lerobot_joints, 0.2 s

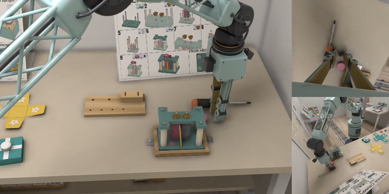R joints 53 57 66 0 57 30, 628 -782 26, 0 1 -100, -99 -13 0, 29. Torso joints 46. Base. Camera -322 -510 869, 77 -3 -63, -5 -100 0
{"j1.pos": 52.6, "j2.pos": 57.2, "j3.pos": 66.5, "j4.pos": 0.2, "j5.pos": 56.7, "j6.pos": 29.6, "grip.pos": 17, "t1.pos": 45.6, "forward.pos": 0.0, "left.pos": 0.0, "turn_left.pos": 0.0}

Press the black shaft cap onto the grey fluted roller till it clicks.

{"j1.pos": 52.6, "j2.pos": 57.0, "j3.pos": 66.9, "j4.pos": 0.1, "j5.pos": 56.2, "j6.pos": 29.6, "grip.pos": 17, "t1.pos": 45.7, "forward.pos": -0.2, "left.pos": 0.0, "turn_left.pos": 0.0}
